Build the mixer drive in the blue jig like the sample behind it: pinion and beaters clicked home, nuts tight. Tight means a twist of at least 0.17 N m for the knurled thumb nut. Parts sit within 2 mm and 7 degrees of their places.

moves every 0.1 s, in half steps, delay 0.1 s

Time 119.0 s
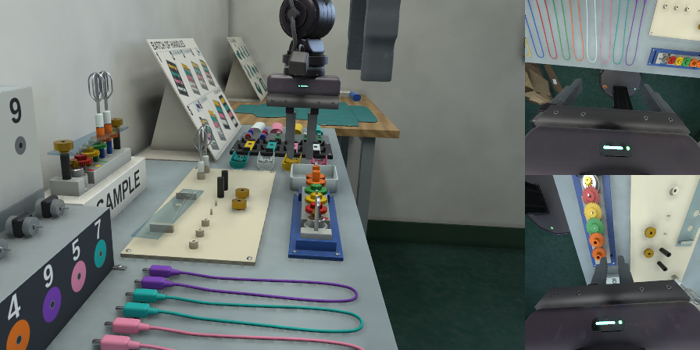C517 R510548434499600500401499510019e552446484 L520507347500600500509500600110e554386299

R397498526
R407496523
R424500519
R450514514
R473528506
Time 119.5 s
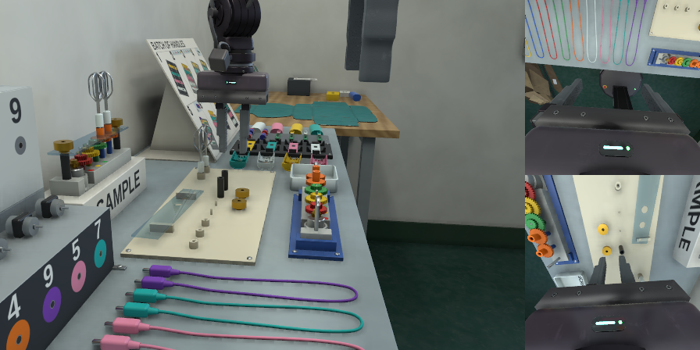C517 R485548441500600500400500510023e542447474 L520507347500600500509500600110e554386299

R490534502
R498528500
R504516499
R504504499
R504500499500500500500
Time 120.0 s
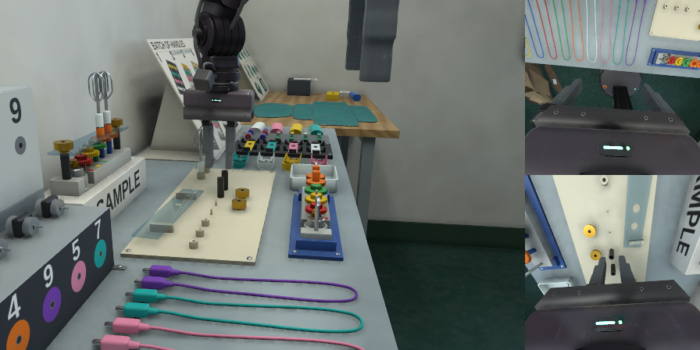C517 R482556441499600500400499510023e541451472 L520507347500600500509500600110e554386299

R502498500
R502498500
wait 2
R504510499
R504524499
R502532500
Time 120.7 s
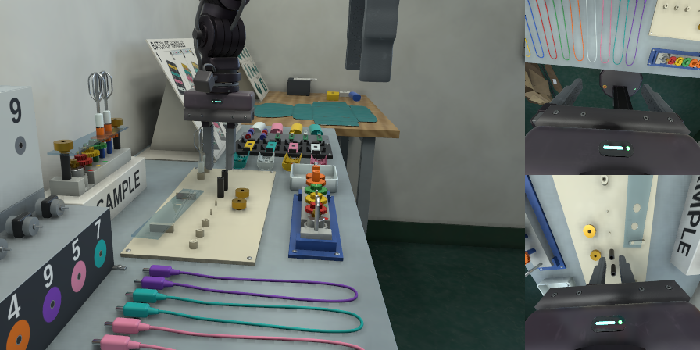C517 R482558441500600500400500510023e540452471 L520507347500600500509500600110e554386299

R502530500
R503524497
R502514498
R502506500e493498489
Re494496491
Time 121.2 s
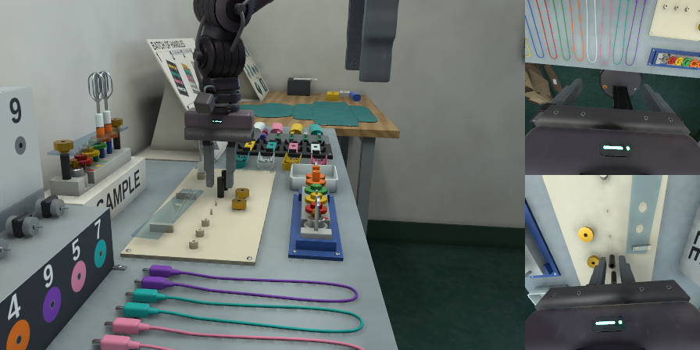C517 R482564441500600500400500510023e539455470 L520507347500600500509500600110e554386299

hold
R502498500500500500486
R502498500
hold
hold
hold
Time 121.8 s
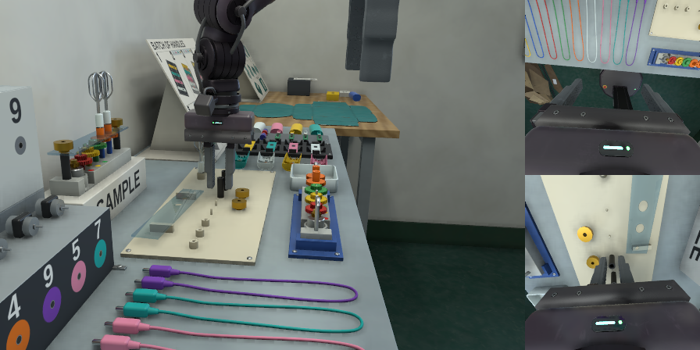C517 R482564441500600500400500510012e539455470 L520507347500600500509500600110e554386299

hold
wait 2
R503484497
R506470492
R519462475
R537460457
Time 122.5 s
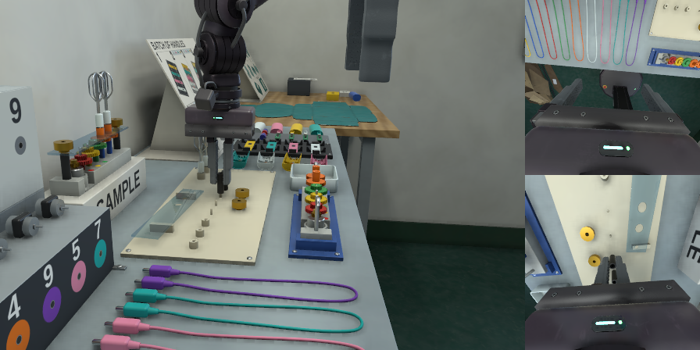C517 R483560440499600500400499510011e540452471 L520507347500600500509500600110e554386299

R548460440
R556460430
R561462425
R561462425
R558464423e487486480
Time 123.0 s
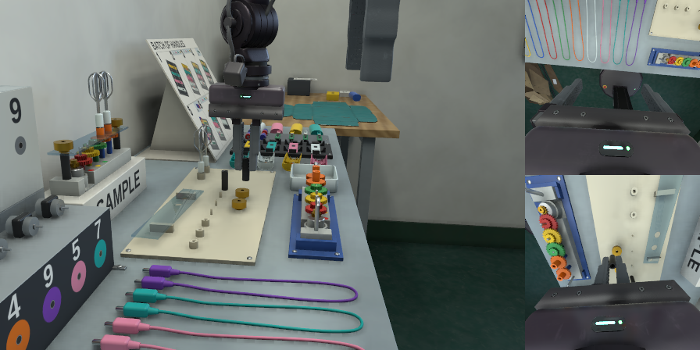C517 R497550422499600500400499510011e541448473 L520507347500600500509500600110e554386299

R558464423e484486477
R561464425e481490471 Le495502503
R561466426e480490468
R552474433e478478460
R545486445e478478460 Le493502504
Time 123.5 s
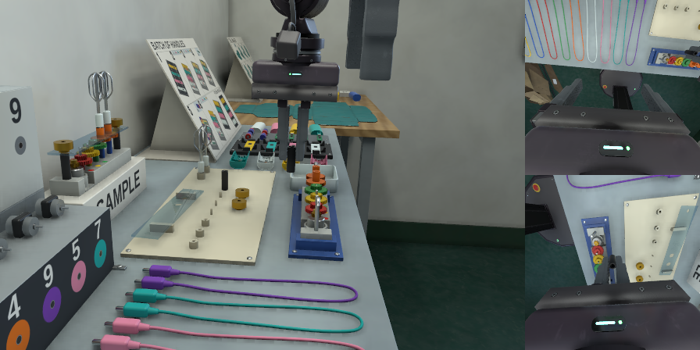C517 R513540402499600500400499510011e536444465 L520507347500600500509500600110e554387299

R530496462e485490471
R518508479
R510510491
hold
hold
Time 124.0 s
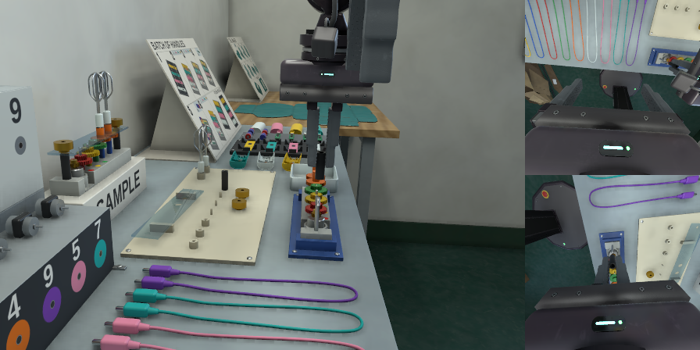C517 R519541394500600500400500510011e534443460 L520507347500600500509500600110e554386299

hold
hold
hold
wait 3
R500514502
R500528502
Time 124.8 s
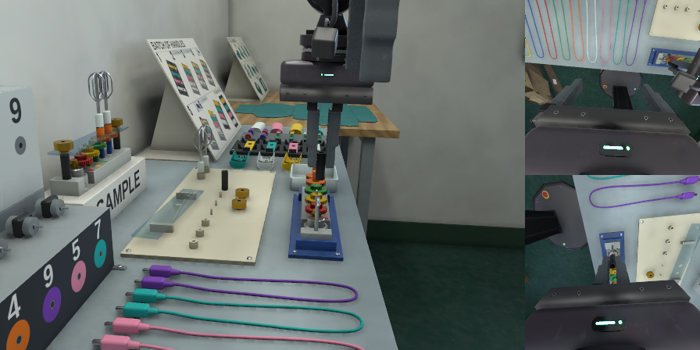C517 R519542394500600500400500510011e534444460 L520507347500600500509500600110e554386299

R502528502
R502522502
R502516500
R502510500
hold
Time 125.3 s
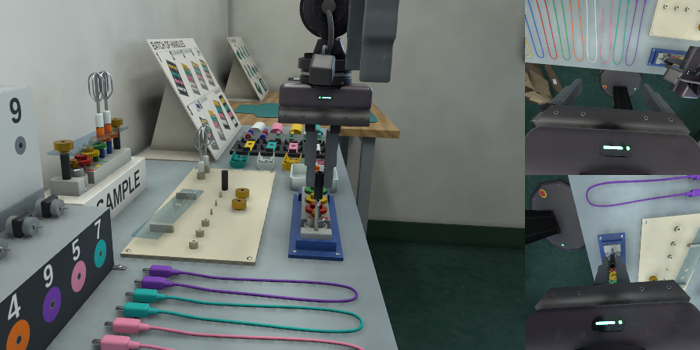C517 R519548394500600500400500510011e533447459 L520507347500600500509500600110e554386299

hold
hold
R502514500
R502530500
R502538502
R502538502
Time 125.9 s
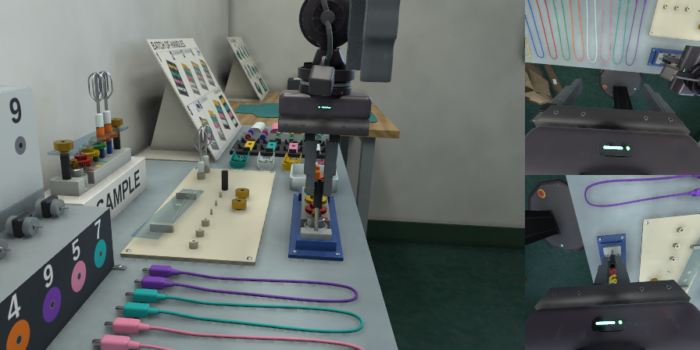C517 R519552394500600500400500510011e533451458 L520507347500600500509500600110e554386299

R502532500
R502524500500500500508
R502512500
hold
hold
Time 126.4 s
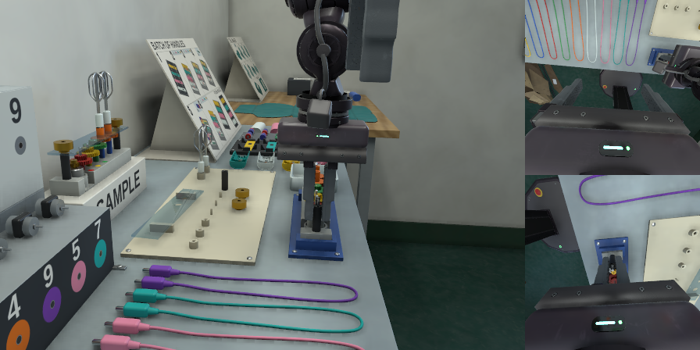C517 R519559394500600500400500510017e533454457 L520507347500600500509500600110e554386299

hold
hold
R502478502e500484502
R502454502e501468506 Le497502503
R500436502
R501430506
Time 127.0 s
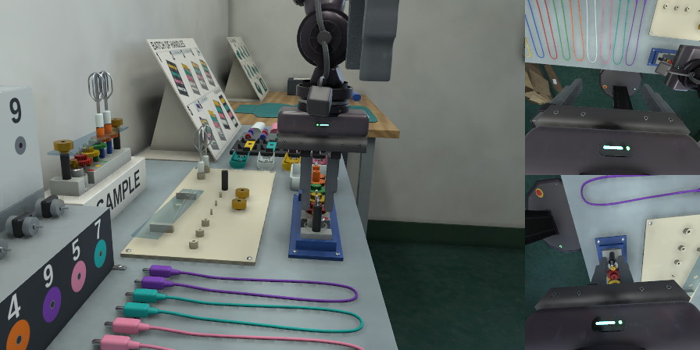C517 R519553395500600500400500510019e533448459 L520508347500600500509500600110e554386299

R490442519
R479468535500500500504
R464486559
R454496578
R450498587e528486541
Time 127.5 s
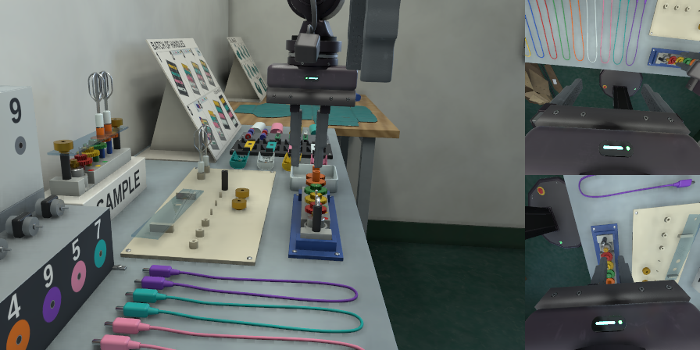C517 R512542405500600500400500510019e539443469 L520507347500600500509500600110e554386299

R449498590
R446498588
R448498588
R448498588
R448500586
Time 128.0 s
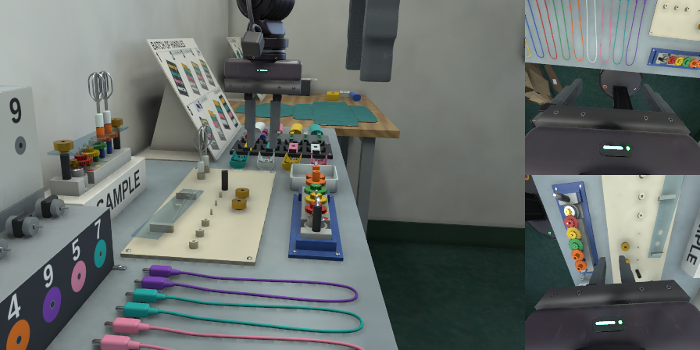C517 R497542430500600500400500510023e546441478 L520507347500600500509500600110e554386299

R453502574
R463504562
R470514550e492504492
R476526540
R484538528
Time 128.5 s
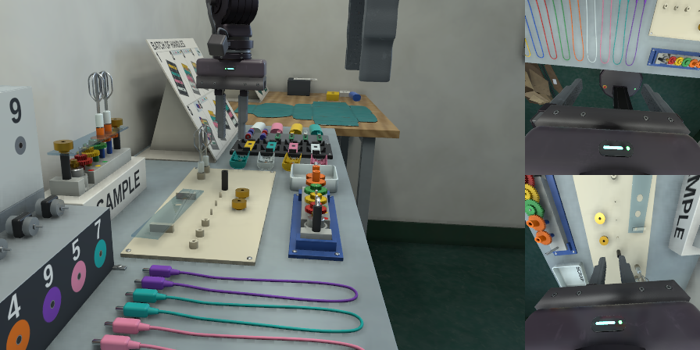C517 R485545448500600500400500510023e545443478 L520507347500600500509500600110e554386299

R490548519
R496542509
R500530502
R502514500
hold
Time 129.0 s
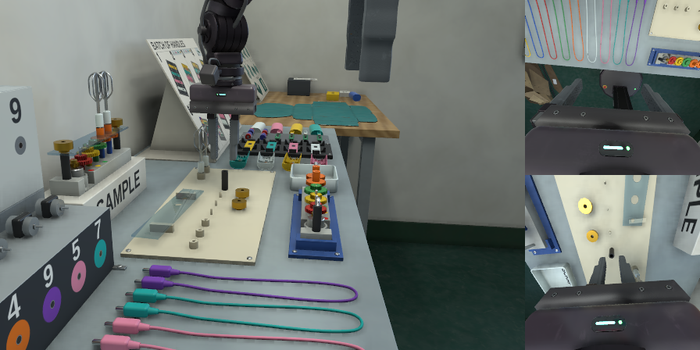C517 R483556452500600500400500510023e544448476 L520507347500600500509500600110e554386299

hold
hold
R502498498
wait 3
R504510499
R503524497
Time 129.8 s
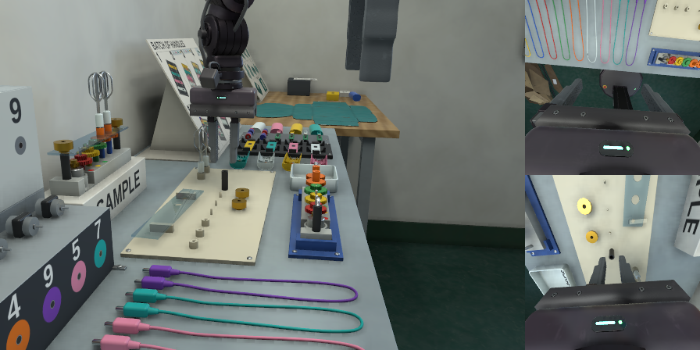C517 R483557452500600500400500510023e543449476 L520507347500600500509500600110e554386299

R502532498
R502530498
R502522500
R504514499
R502506498
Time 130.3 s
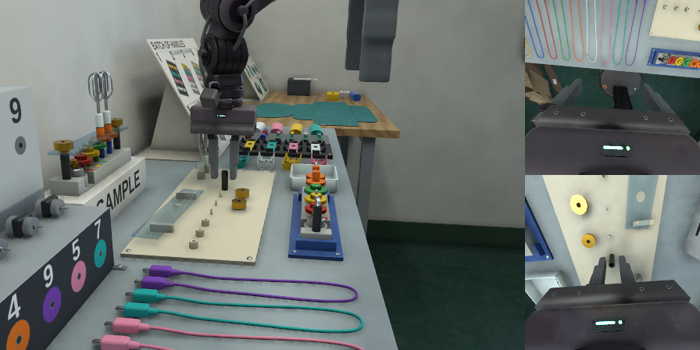C517 R483564452500600500400500510023e542453474 L520507347500600500509500600110e554386299

hold
hold
R504498499500500500486
hold
hold
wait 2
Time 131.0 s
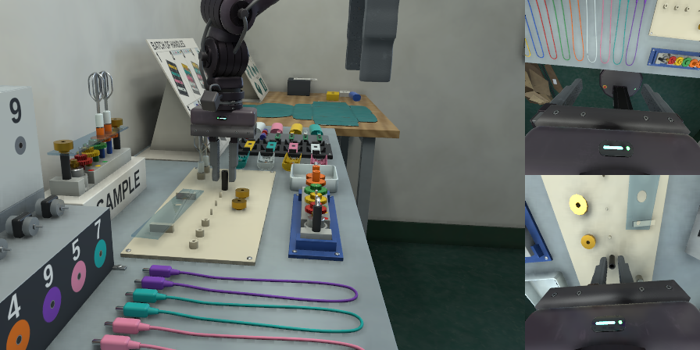C517 R483564452500600500400500510012e542453474 L520507347500600500509500600110e554386299

hold
hold
R502498500500500500497
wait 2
R502484500
R507470496
R524462490e510474516
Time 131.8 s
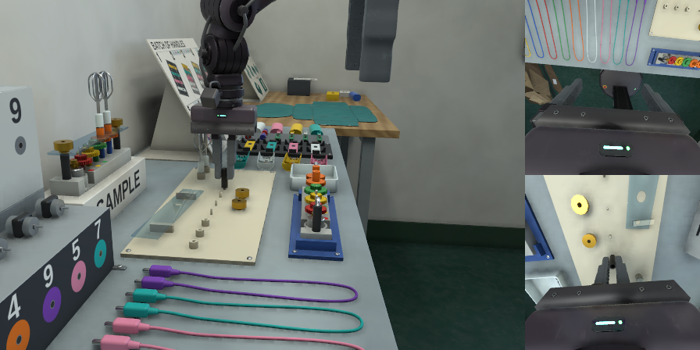C517 R484561452500600500401500510011e543451475 L520507347500600500509500600110e554386299

R544458486
R563454481
R574450475
R580452473
R580454473
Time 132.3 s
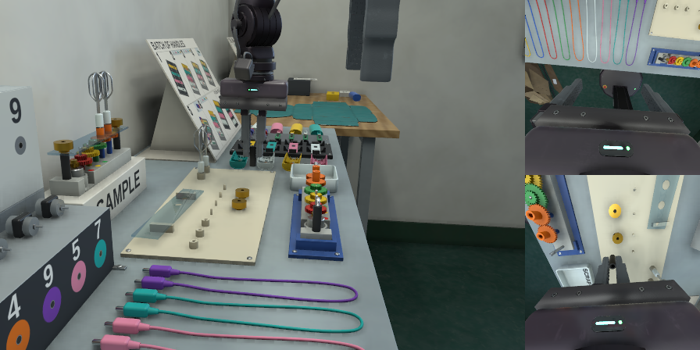C517 R501549446499600500401499510011e553444486 L520507347500600500509500600110e554386299

R580456473e537478526
R578458474
R571468478
R557480481
R538494487
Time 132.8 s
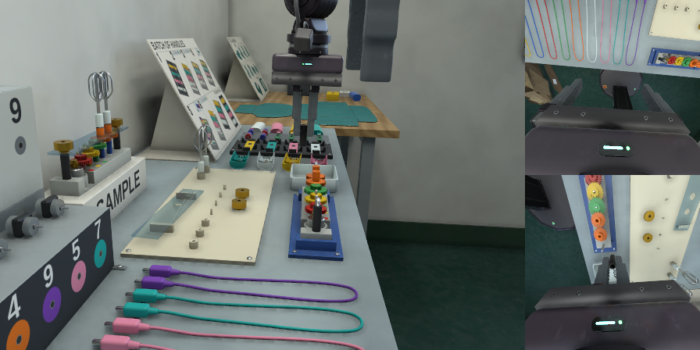C517 R520540440499600500401499510011e563441492 L520507347500600500509500600110e554387299

R523504493
R513506495
hold
hold
hold
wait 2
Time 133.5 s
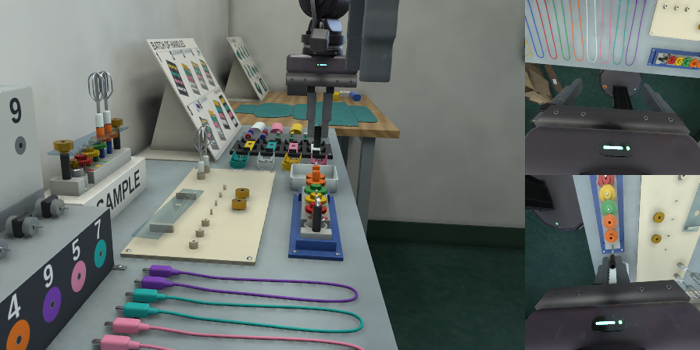C517 R523540439500600500400500510011e564441493 L520507347500600500509500600110e554387299

hold
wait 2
R502514498
R502528498
R502528500
R502522500
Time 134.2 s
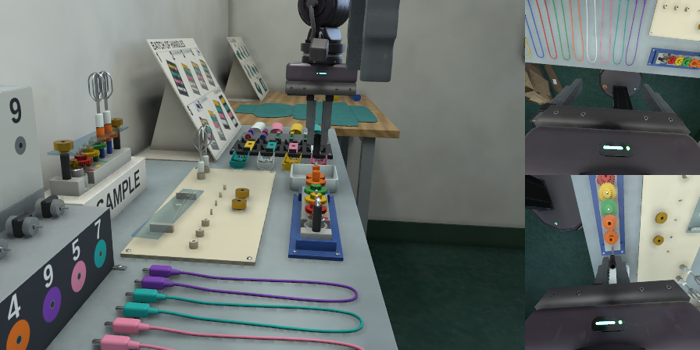C517 R523545439500600500400500510011e563443492 L520507347500600500509500600110e554387299

R502514498
R502508498
R502504498
hold
hold
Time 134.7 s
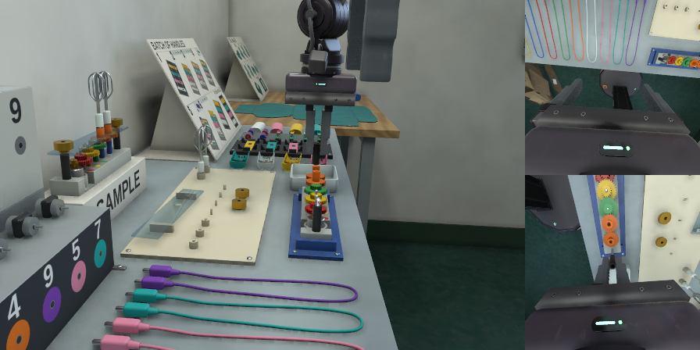C517 R523548439500600500400500510011e562444492 L520507347500600500509500600110e554387299

R502498500
R502500500
R502514500
R502528500e486508491
R502536498e481508488
R502536498e483514489
R502532500e488520494
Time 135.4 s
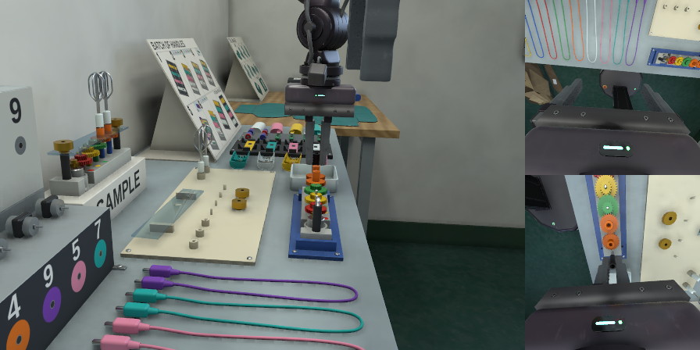C517 R523554439500600500400500510011e559447490 L520507347500600500509500600110e554386299

R502524500500500502508e496520499
R502512500e498512500
Re498504500
hold
hold
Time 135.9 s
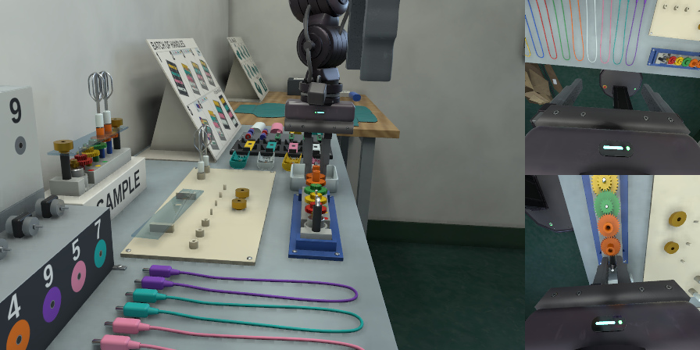C517 R523559439499600500400499510019e559449490 L520507347500600500509500600110e554386299

hold
hold
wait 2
R502478498
R502454498
R500438498
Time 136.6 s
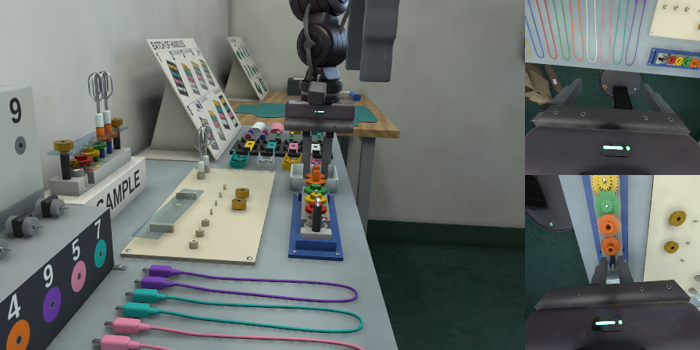C517 R523556439499600500401499510019e561447491 L520507347500600500509500600110e554386299

R495434497500500500529
R479450488
R458472479
R434488470502502498500
R415498462502504500500e429494442
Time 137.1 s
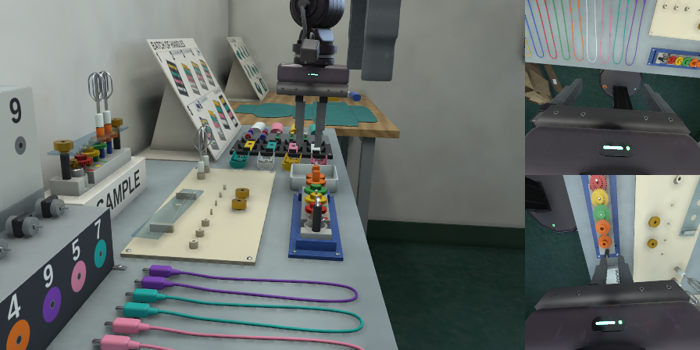C517 R516543436499600500401499510020e556443487 L520507347500600500509500600110e554386299

R406500458500504500500e430494434
R406496458500504500500
R409496459
R409498459500504502500
R407498462
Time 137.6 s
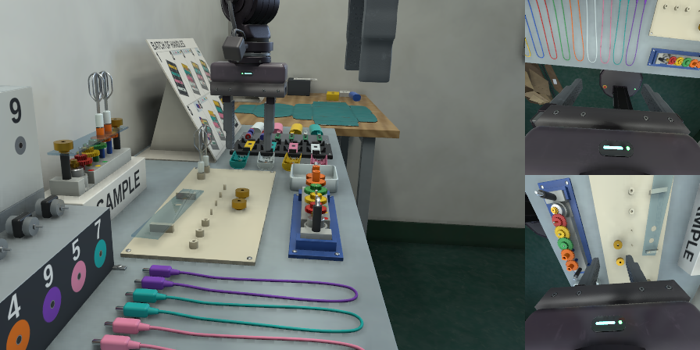C517 R490543425500600500401500514048e538444468 L520507347500600500509500600110e554386299

R410498463500504502500
R423498466
R438502473500502502500
R459520483
R477542491500502502500
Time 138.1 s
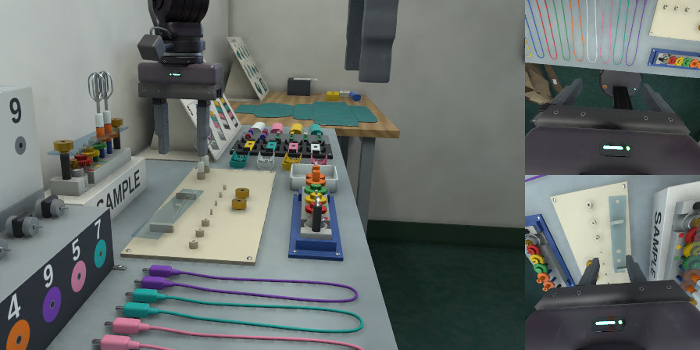C517 R468544416500600500401500516048e529448447 L520507347500600500509500600110e554386299

R491558498500504502500
R498566500
R503554503498502500500
R502534502
R502514502
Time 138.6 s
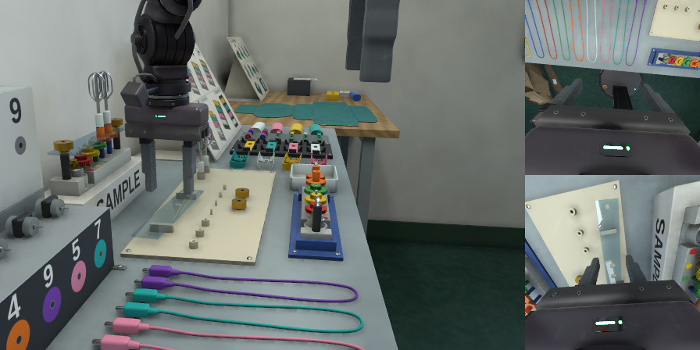C517 R466560415500600500402500519048e528458441 L520507347500600500509500600110e554386299

hold
hold
hold
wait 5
R506498501
Re498498492
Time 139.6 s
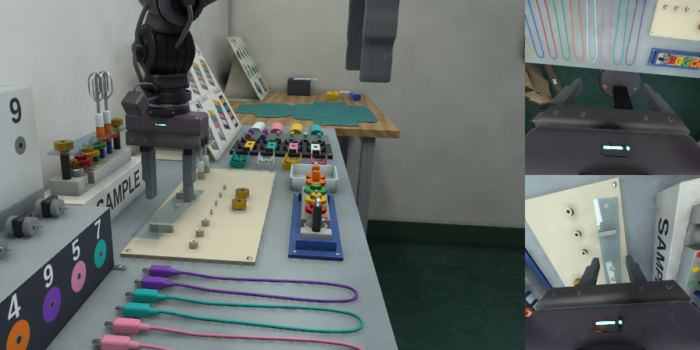C517 R466561415500600500402500519048e529459442 L520507347500600500509500600110e554386299

hold
hold
hold
R504512501
R504526501
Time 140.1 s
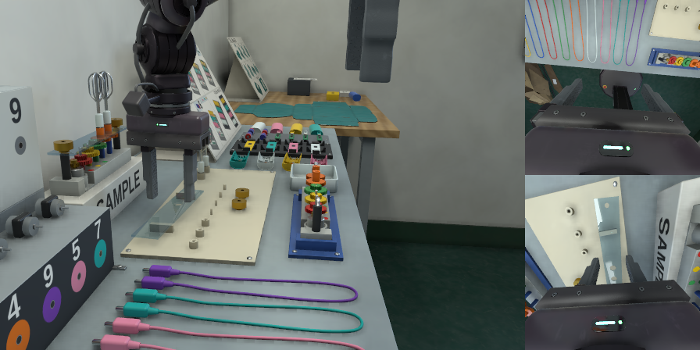C517 R466561415500600500402500519048e528459441 L520507347500600500509500600110e554386299

R506526501
R504516499
R504508501
R502502502
hold
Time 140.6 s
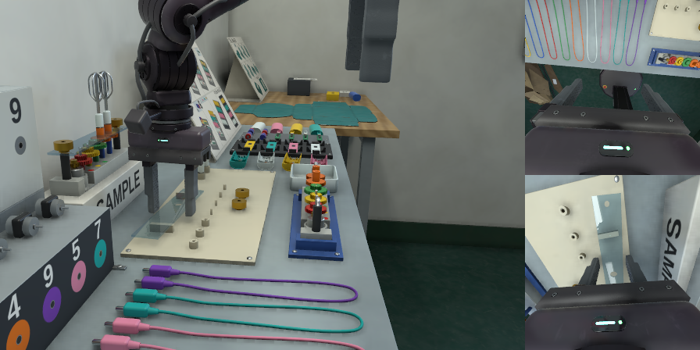C517 R466566415500600500402500519048e529462439 L520507347500600500509500600110e554386299

R504498499500500500486
hold
hold
hold
hold
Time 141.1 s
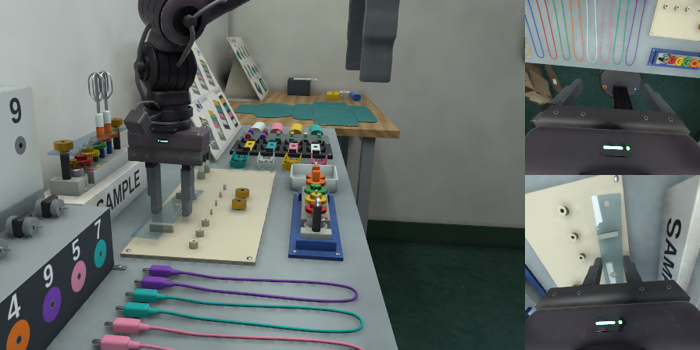C517 R466567415500600500402500519037e529462439 L520507347500600500509500600110e554386299

hold
R511484502
R521470501
R548462503500498500500
R577460503500496500500e515460576
R591458502500496500500
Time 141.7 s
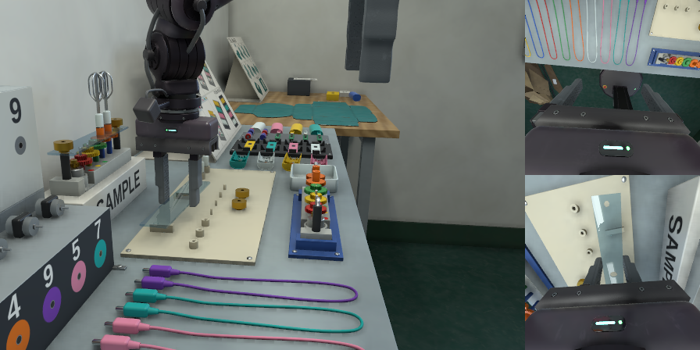C517 R473560416499600500402499518037e531454453 L520507347500600500509500600110e554386299

R601460502500496500500
R603462501500494498500
R603464501500494498500
R603466501500494498500e532478548 Le497502503
R601468502e529478538
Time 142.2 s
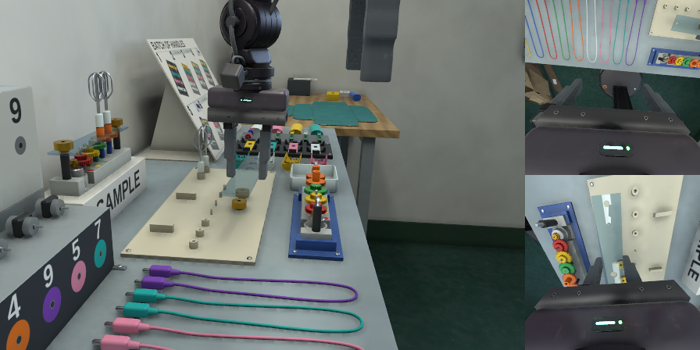C517 R500550416499600500401499513037e541447472 L520507347500600500509500600110e554386299

R593474501502496498500
R580484500502496498500
R555498500500496500500
R531508499
R514506499
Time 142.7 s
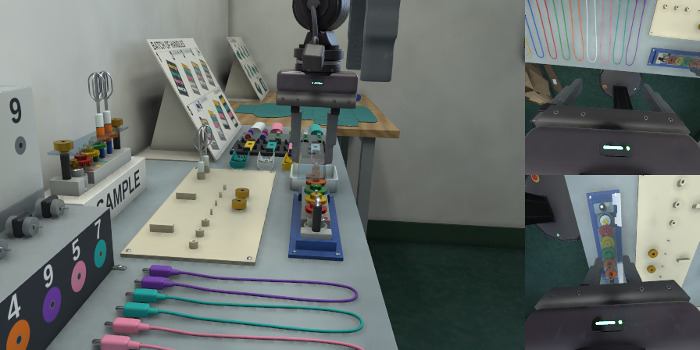C517 R520546417499600500400499510037e546446479 L520507347500600500509500600110e554386299

hold
hold
hold
hold
hold
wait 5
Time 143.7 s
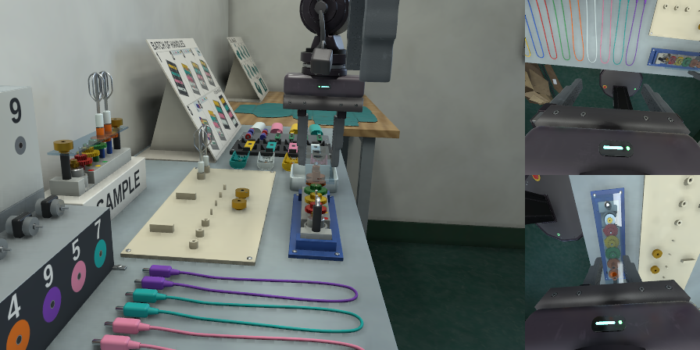C517 R521546417499600500400499510037e546446479 L520507347500600500509500600110e554386299

R500500498
hold
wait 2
R502512500
R502526500500500498500
R503524497
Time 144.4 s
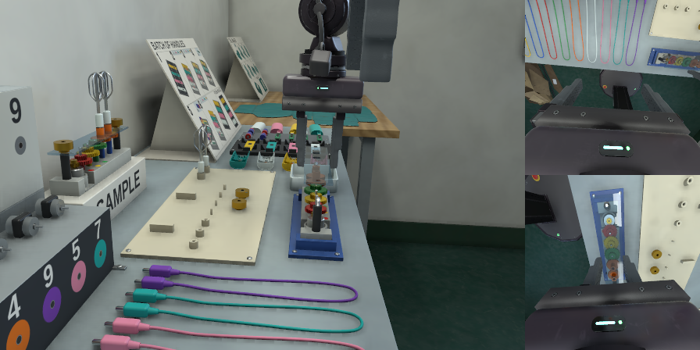C517 R521549417500600500400500510037e545448478 L520507347500600500509500600110e554386299

R502516500
R502512500
R502512500
R502518500
R500520500
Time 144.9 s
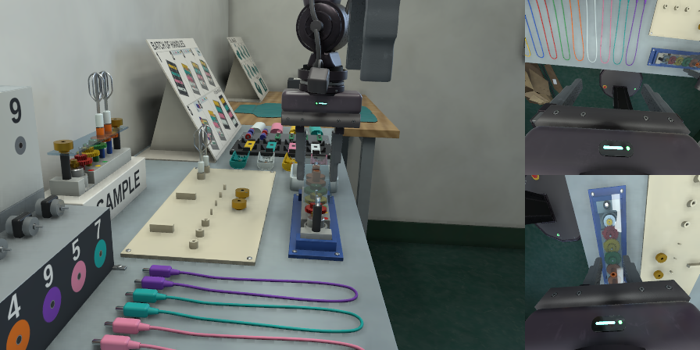C517 R521553417500600500400500510038e545450477 L520507347500600500509500600110e554386299

R500518500
hold
hold
hold
R500496502
